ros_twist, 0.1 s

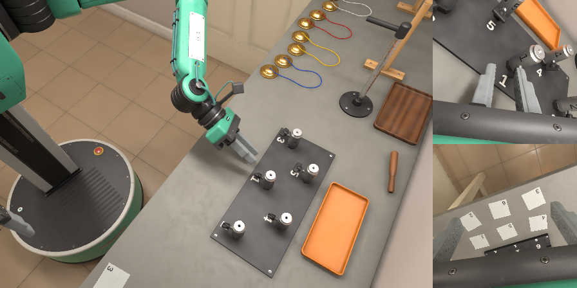R 551 -76 240, 0 0 -100, 0 100 0, 110. L 663 410 61, 84 15 -52, 43 -76 48, 24. Camera 845 105 694, -36 36 -86, 72 70 -1

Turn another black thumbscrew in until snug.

right_twist: {linear: {x: 0.000, y: 0.000, z: 0.000}, angular: {x: 0.00, y: 0.00, z: 0.00}}
right_gripper: {position: 0.110}
left_twist: {linear: {x: 0.023, y: 0.074, z: 0.001}, angular: {x: -1.82, y: -0.31, z: 1.07}}
left_gripper: {position: 0.024}
